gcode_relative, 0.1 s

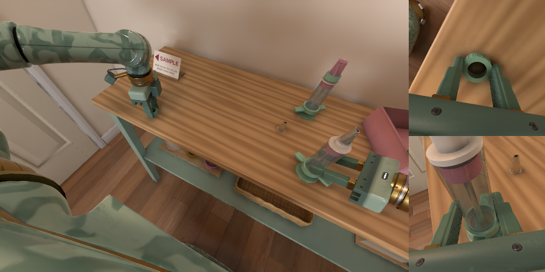R 477 -120 64, 24 89 -38, 97 -26 -1, 41. L 454 387 14, 0 1 -100, 94 35 0, 35. Base. Head 29 54. Camera 177 35 435, 51 28 -81, 48 -88 0

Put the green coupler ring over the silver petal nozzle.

T1 G91 G1 X0.0 Y0.0 Z0.0 A0.0 B0.0 C0.0 S30.6
T2 G91 G1 X0.6 Y-3.1 Z12.0 A0.3 B-0.4 C0.5 S24.6
